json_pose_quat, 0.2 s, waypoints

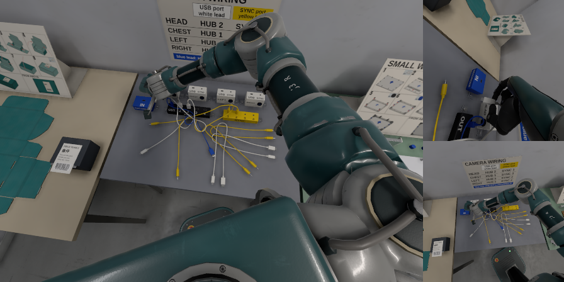R 652 41 114, 31 -24 -92, 69 72 5, 1, tips 18 35 106, 20 57 108, 7 45 63, -10 42 56, -22 42 51. Base. Head -18 65. Camera 112 -20 741, 39 -13 -91, -31 -95 0
{"arm": {"position": [0.652, 0.041, 0.114], "rotation": [0.193, 0.369, 0.908, -0.053], "gripper": 0.001, "thumb": [0.018, 0.035, 0.106], "index": [0.020, 0.057, 0.108], "middle": [0.007, 0.045, 0.063], "ring": [-0.010, 0.042, 0.056], "little": [-0.022, 0.042, 0.051]}, "base": [0.000, 0.000, 0.000], "head": [-0.316, 1.142]}

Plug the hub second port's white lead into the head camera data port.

{"arm": {"position": [0.712, 0.045, 0.143], "rotation": [0.319, 0.294, 0.898, -0.073], "thumb": [0.020, 0.050, 0.097], "index": [0.021, 0.041, 0.097], "middle": [0.007, 0.044, 0.064], "little": [-0.021, 0.041, 0.052]}}
